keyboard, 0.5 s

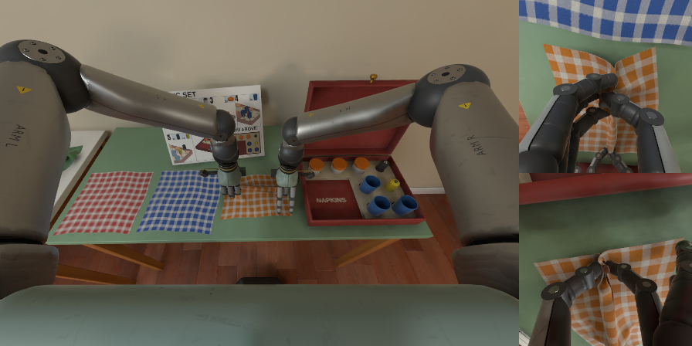R 96 650 376, 0 100 -3, -1 -3 -100, 1, tips 0 -13 145, 23 88 140, 0 5 147, -23 90 139. L -99 612 356, -1 100 -3, -1 3 100, 0, tips 0 4 142, 23 5 142, 0 -12 148, -23 4 142. Base. Head 0 54. Camera 668, 0 81 58, 100 0 0

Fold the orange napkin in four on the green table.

R> r14 s1 index 0 -4 2 ring 0 -8 4
